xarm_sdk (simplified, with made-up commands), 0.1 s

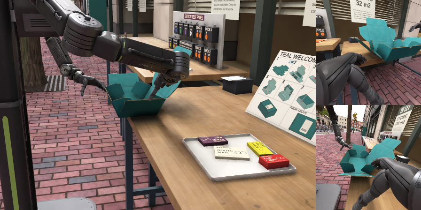R 417 -301 948, -39 39 -83, 40 89 22, 81, tips 12 -21 97, 17 100 97, 3 101 99, -11 101 95, -24 98 78. L 239 229 823, 14 -72 -68, -97 4 -24, 81, tips 13 18 99, 18 -96 100, 3 -97 101, -11 -97 98, -24 -94 81. Base. Camera 156 -1387 1236, 24 93 -29, 97 -25 1
right.set_servo_cartesian([416.5, -301.4, 948.4, 165.0, -30.2, 163.3])
right.set_gripper_position(850)
right.move_thumb(12.2, -21.0, 97.4)
right.move_index(17.3, 100.2, 97.3)
right.move_middle(3.3, 100.9, 98.5)
right.move_ring(-10.6, 101.2, 95.4)
right.move_little(-23.9, 97.9, 78.0)
left.set_servo_cartesian([238.8, 229.0, 823.2, -160.2, -43.9, -106.3])
left.set_gripper_position(850)
left.move_thumb(12.6, 18.0, 99.1)
left.move_index(17.7, -96.4, 100.0)
left.move_middle(3.3, -96.9, 101.4)
left.move_ring(-10.8, -97.2, 98.2)
left.move_little(-23.7, -94.4, 81.1)
base.move(0.0, 0.0, 0.0)

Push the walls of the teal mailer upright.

right.set_servo_cartesian([421.2, -313.9, 935.0, 164.0, -36.5, 152.8])
right.move_thumb(12.7, -25.2, 94.8)
right.move_index(17.3, 98.5, 98.5)
right.move_middle(3.3, 98.9, 99.7)
right.move_ring(-10.6, 99.4, 96.7)
right.move_little(-23.9, 95.9, 80.0)
left.set_servo_cartesian([246.4, 221.3, 826.8, -162.5, -50.2, -98.6])
left.move_thumb(12.6, 18.7, 99.0)
left.move_index(17.8, -96.6, 99.9)
left.move_middle(3.3, -97.1, 101.4)
left.move_ring(-10.9, -97.2, 98.2)
left.move_little(-23.8, -94.6, 81.3)
base.move(0.0, -0.1, 0.0)
